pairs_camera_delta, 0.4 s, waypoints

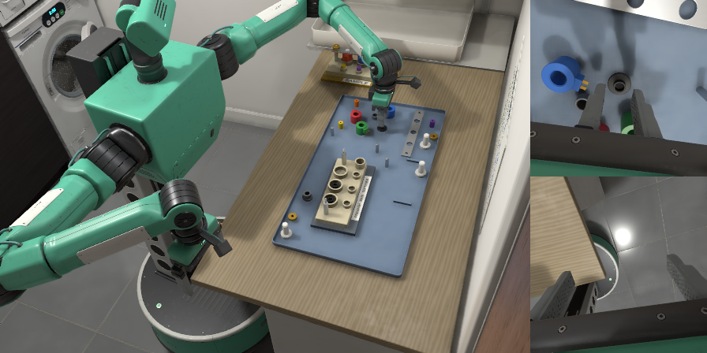R -129 192 1109, 11 68 72, -49 67 -56, 110. L 372 -182 1665, 12 69 72, -37 70 -61, 31. Base. Camera 1161, -12 -68 -72

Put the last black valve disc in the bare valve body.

R: position x=+0 y=+0 z=+0 | L: position x=+2 y=+14 z=+13 | base forward=+0 left=+0 turn_left=+0.0
